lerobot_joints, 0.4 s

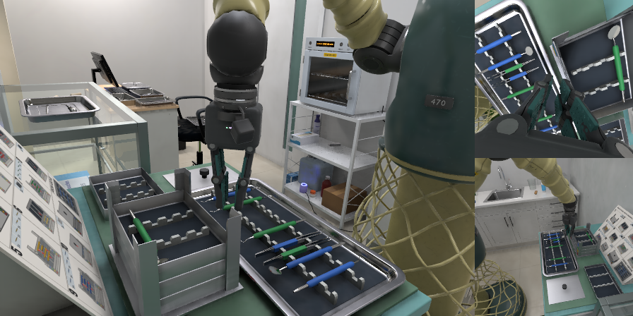R joints 132 17 28 100 -46 -47 4, 782 -122 134, 2 0 -100, 62 -78 1, 16. Torso joints 660. Camera 1110 223 375, -66 -67 -35, -72 69 3
{"j1.pos": 132.2, "j2.pos": 16.6, "j3.pos": 28.4, "j4.pos": 100.0, "j5.pos": -45.8, "j6.pos": -47.1, "j7.pos": 4.2, "grip.pos": 15, "t1.pos": 660.4}

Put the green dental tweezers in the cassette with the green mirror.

{"j1.pos": 137.3, "j2.pos": 5.8, "j3.pos": 24.2, "j4.pos": 108.5, "j5.pos": -35.4, "j6.pos": -37.0, "j7.pos": 35.7, "grip.pos": 10, "t1.pos": 659.8}
